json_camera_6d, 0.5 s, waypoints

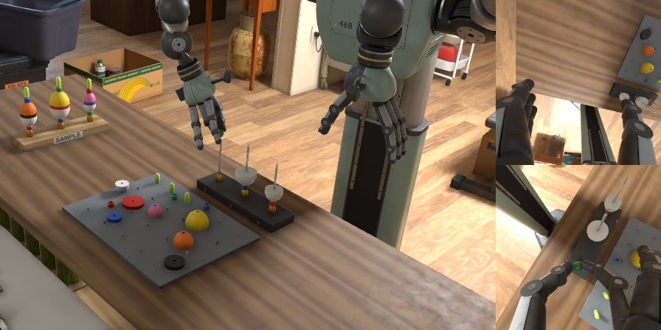R -71 -90 1605, 42 84 34, -21 45 -87, 11, tips 0 -17 146, 23 90 138, 0 12 147, -23 96 135. L 208 -49 1200, -8 88 47, -82 -32 47, 126, tips 0 76 145, 23 -74 147, 0 -74 147, -23 -74 147. Base. Camera 844, 8 -88 -46
{"right": {"position": [-0.071, -0.090, 1.605], "rotation": [0.884, -0.290, -0.366, -0.211, 0.451, -0.867], "gripper": 0.011, "thumb": [0.000, -0.017, 0.146], "index": [0.023, 0.090, 0.138], "middle": [0.000, 0.012, 0.147], "ring": [-0.023, 0.096, 0.135]}, "left": {"position": [0.208, -0.049, 1.200], "rotation": [-0.569, 0.345, -0.747, -0.819, -0.323, 0.475], "gripper": 0.126, "thumb": [0.000, 0.076, 0.145], "index": [0.023, -0.074, 0.147], "middle": [0.000, -0.074, 0.147], "ring": [-0.023, -0.074, 0.147]}, "base": [0.000, 0.000, 0.000]}

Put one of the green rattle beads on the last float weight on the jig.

{"right": {"position": [-0.072, -0.036, 1.631], "rotation": [0.882, -0.290, -0.371, -0.213, 0.457, -0.863], "gripper": 0.000, "thumb": [0.000, -0.011, 0.144], "index": [0.023, 0.090, 0.138], "middle": [0.000, 0.004, 0.144], "ring": [-0.023, 0.096, 0.135]}, "left": {"position": [0.208, -0.049, 1.200], "rotation": [-0.569, 0.346, -0.746, -0.819, -0.323, 0.475], "gripper": 0.126, "thumb": [0.000, 0.076, 0.145], "index": [0.023, -0.074, 0.147], "middle": [0.000, -0.074, 0.147], "ring": [-0.023, -0.074, 0.147]}, "base": [0.000, 0.000, 0.000]}
